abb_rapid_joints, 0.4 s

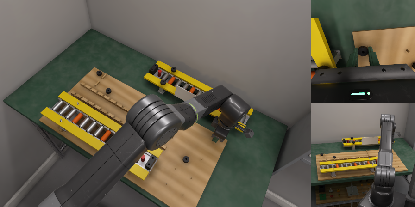R joints 67 69 41 0 70 -109, 277 -677 27, 1 0 -100, -67 74 0, 25. Torso joints 445. Base. Camera -32 -258 905, 51 -21 -84, -28 -96 6
MoveAbsJ [67.0,69.4,40.9,0.3,69.5,-109.1], vmax, fine, tool0;
g_MoveTo 24.6;
Set_torso [445.0];
Set_base [0.0,0.0,0.0];

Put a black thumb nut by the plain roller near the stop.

MoveAbsJ [67.0,68.1,41.2,0.3,70.5,-109.1], vmax, fine, tool0;
g_MoveTo 0.0;
Set_base [-0.1,0.0,0.0];
